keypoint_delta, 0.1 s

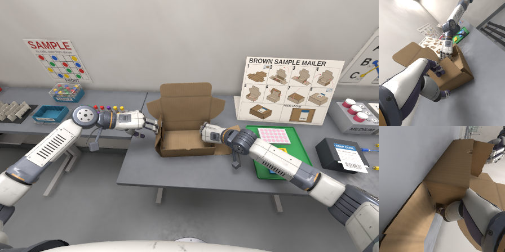R 91 599 460, 2 61 79, -100 3 0, 0, tips 15 42 122, 18 55 125, 5 54 124, -12 53 120, -27 52 109. L -164 515 391, 37 90 22, -91 40 -12, 46, tips 15 -16 125, 24 -78 125, 6 -77 125, -10 -40 66, -22 -40 59. Base. Head 3 50. Camera 620, 0 77 64, 100 0 0

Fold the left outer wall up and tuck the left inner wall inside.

R500505500499500499499500499t505520490i501482492m500495497r500500500l500500500 L528506502496502499504498501t500500500i499500500m500499501r500500499l500500500 B500500500
